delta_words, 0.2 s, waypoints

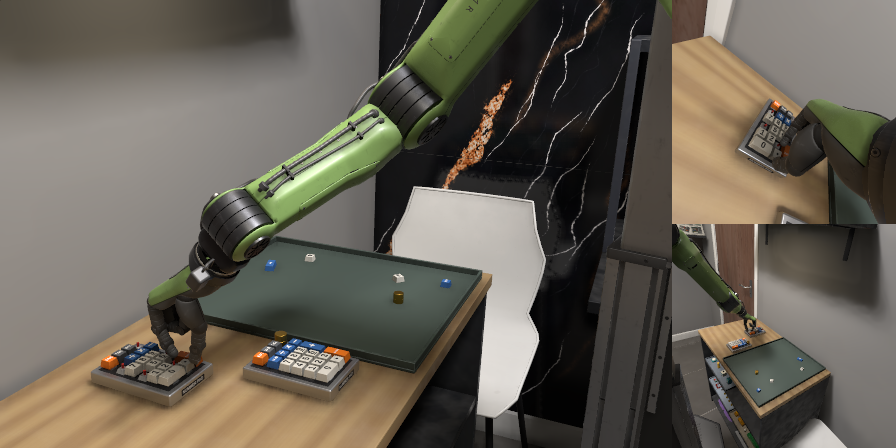R -204 449 824, 6 100 7, -88 2 47, 10, tips 15 28 124, 15 65 126, 7 43 72, -10 40 65. Base. Camera 500, 0 31 95, 100 -1 0

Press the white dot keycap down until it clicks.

R up 2 tipaway 0 open 1t500501500i500500500m500500502r500500501 B500500500
